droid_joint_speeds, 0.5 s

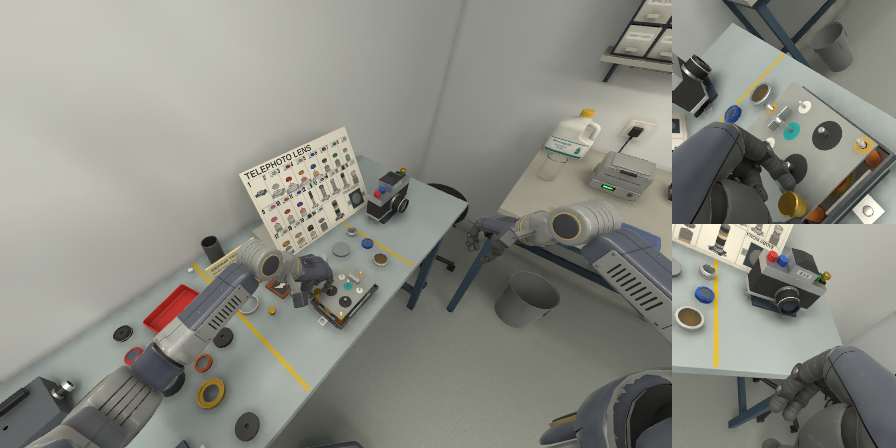R joints 86 73 -87 96 74 -58 -1, 484 -399 191, 0 0 -100, 99 17 0, 21, tips 14 29 124, 23 64 125, 7 65 125, -10 40 66, -21 39 60. L joints 26 39 -67 83 48 -64 -21, 493 -5 73, 0 0 -100, -49 87 0, 13, tips 11 -27 125, 19 -65 125, 7 -44 71, -10 -41 65, -22 -40 57. Torso joints 687. Base. Camera 114 -11 701, 70 -8 -71, -11 -99 0

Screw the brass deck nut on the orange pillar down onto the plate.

[0.00, 0.00, 0.00, 0.00, 0.00, 0.00, 0.00, 0.78, 0.000, 0.000, 0.000, 0.000, 0.000, 0.000, 0.000, 0.000, 0.000, 0.000, 0.000, 0.000, 0.000, 0.000, 0.000, 0.00, 0.00, 0.00, 0.00, 0.00, 0.00, 0.00, 1.00, -0.003, -0.026, -0.005, 0.003, 0.027, -0.004, 0.000, 0.000, 0.000, 0.000, 0.000, 0.000, 0.000, 0.000, 0.000, 0.000, 0.000, 0.000, 0.000]
